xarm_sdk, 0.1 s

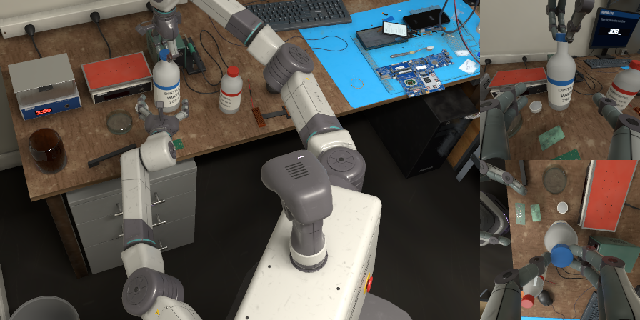R 664 -544 227, 0 -1 -100, 81 -58 0, 23, tips 0 -20 144, 12 22 146, -12 20 146. L 617 -433 152, 41 -87 -29, -90 -43 0, 101, tips 0 60 146, 12 -59 147, -12 -59 147. Camera 105 475 1401, 16 -54 -82, -92 -39 8
right.set_servo_cartesian([663.9, -544.3, 226.8, 179.8, 0.3, 54.3])
right.set_gripper_position(157)
right.move_thumb(0.0, -19.6, 144.4)
right.move_index(11.5, 21.8, 146.1)
right.move_middle(-11.5, 19.9, 146.1)
left.set_servo_cartesian([616.6, -433.0, 151.8, 179.9, -73.2, -64.6])
left.set_gripper_position(682)
left.move_thumb(0.0, 59.6, 145.7)
left.move_index(11.5, -58.6, 146.8)
left.move_middle(-11.5, -58.6, 147.0)

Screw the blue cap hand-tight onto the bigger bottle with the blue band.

right.set_servo_cartesian([664.0, -544.2, 218.3, 179.8, 0.3, 54.3])
right.set_gripper_position(60)
right.move_thumb(0.0, 9.7, 129.2)
right.move_index(11.5, -3.3, 136.2)
right.move_middle(-11.5, -4.2, 136.1)
left.set_servo_cartesian([616.8, -432.8, 151.7, 179.9, -73.2, -64.5])
left.set_gripper_position(684)
left.move_thumb(0.0, 59.9, 145.6)
left.move_index(11.5, -58.6, 146.7)
left.move_middle(-11.5, -58.9, 146.9)
